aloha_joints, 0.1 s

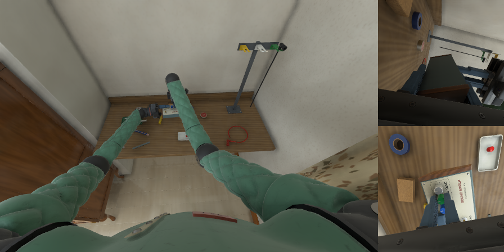R joints 37 -13 -15 67 -1 -104 103, 906 51 170, 0 1 -100, -99 -11 0, 14. L joints 35 19 -35 52 127 -69 -14, 912 104 121, 13 -99 -3, 1 -3 100, 58. Torso joints 945. Camera 165 -2 898, 60 -4 -80, -6 -100 0
[0.609, 0.334, -0.609, 0.913, 2.221, -1.203, -0.249, 0.53, 0.647, -0.226, -0.254, 1.163, -0.021, -1.822, 1.792, 0.13, 0.945]

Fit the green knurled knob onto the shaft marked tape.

[0.610, 0.326, -0.596, 0.912, 2.243, -1.224, -0.257, 0.44, 0.648, -0.225, -0.252, 1.163, -0.020, -1.824, 1.790, 0.00, 0.945]
